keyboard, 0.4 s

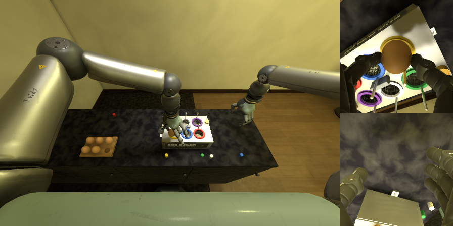R 428 581 426, 1 100 0, 43 -1 -91, 77, tips 0 -49 145, 23 46 147, 0 46 147, -23 47 146. L 11 547 304, 3 100 -4, -79 5 61, 34, tips 0 27 145, 23 -85 143, 0 -25 146, -23 -77 145. Base. Head 0 52. Camera 1610, 0 79 62, 100 0 0

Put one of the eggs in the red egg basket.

L> d90 r18 w10 e1 x15
